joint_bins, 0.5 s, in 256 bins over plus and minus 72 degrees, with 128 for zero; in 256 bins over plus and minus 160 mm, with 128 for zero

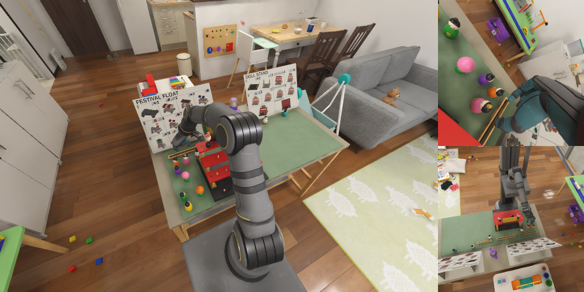R joints 13 36 16 87 21 46 -105, 557 60 133, 22 -22 -95, 8 98 -20, 22, tips 12 15 105, 13 63 105, 6 37 62. Torso joints 508. Base. Camera 11 126 728, 60 -28 -74, -42 -91 0

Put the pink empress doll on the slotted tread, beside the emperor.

128 132 129 129 128 123 126 72 128 128 128 128 128 128 128 128 128 128 128 128 128
